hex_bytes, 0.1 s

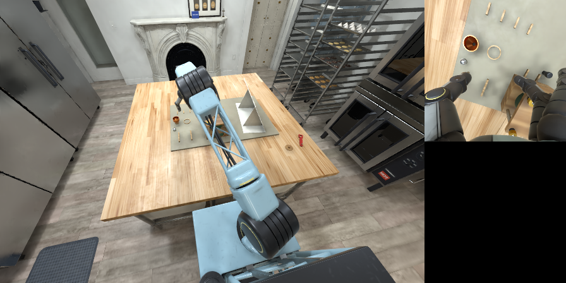R -197 680 915, -6 99 10, 86 0 51, 92, tips 0 -64 176, 30 125 157, 0 51 178, -30 125 157. Base. Camera 1791, 0 77 64, 100 0 0

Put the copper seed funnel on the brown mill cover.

86A7678507F282C81F7998008278018008008008007DB7FF800800800800800800
